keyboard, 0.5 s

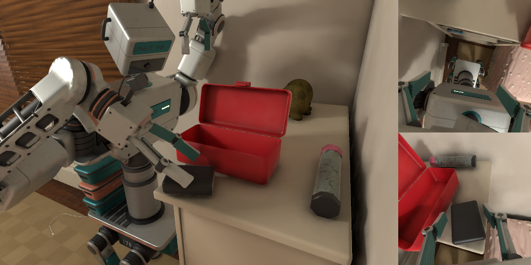R -34 244 423, 76 64 -10, -13 0 -99, 86. L -8 63 888, 0 100 0, -49 0 -87, 144. Camera 635, -2 38 92, 100 5 0

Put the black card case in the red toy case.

R> d4 r14 s10 k1 q18 j5
